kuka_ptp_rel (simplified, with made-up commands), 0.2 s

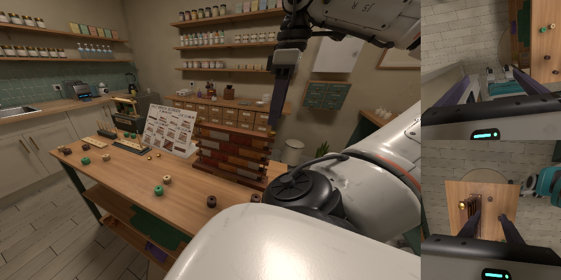R joints 51 147 -31 104 -48 111 167, 122 -517 388, 0 -1 -100, 9 100 -1, 60. L joints 162 10 -126 68 -22 107 -135, 363 85 492, 0 0 -100, 0 -100 0, 128. Torso joints 390. Base. Head -63 29. Camera 111 -81 527, 40 -78 -48, -89 -45 0

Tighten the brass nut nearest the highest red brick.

R: PTP_REL {A1 0.23, A2 -0.13, A3 0.49, A4 0.47, A5 0.21, A6 0.24, A7 0.76}
